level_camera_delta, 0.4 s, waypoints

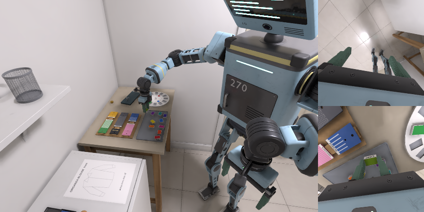R -111 723 1001, 0 100 0, 41 0 91, 35. L 233 498 283, 0 100 0, -53 0 85, 110. Base. Camera 786, -1 57 82, 100 3 0

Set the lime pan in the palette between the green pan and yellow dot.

R492495636501552500498 L500500500 B500500500
